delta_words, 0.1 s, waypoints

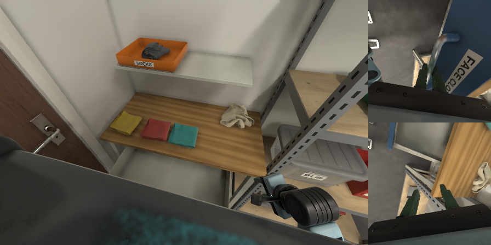R 277 549 189, -1 87 49, -29 -47 83, 48. L -110 746 168, 41 79 46, 21 -57 79, 12. Base. Head 15 47. Camera 1443, 0 73 68, 100 0 0

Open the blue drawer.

R right 0 L left 3 down 2 near 9 tipnear 1 tipleft 1 close 4 B501500500
